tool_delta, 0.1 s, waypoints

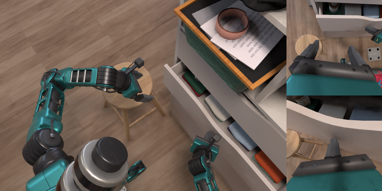R 206 1029 245, 34 67 66, 89 0 -45, 0. L -51 851 391, 49 84 21, 39 0 -92, 94. Camera 1721, -6 92 39, 100 6 0

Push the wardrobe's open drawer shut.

R525520528500500500501 L500500501500501500500
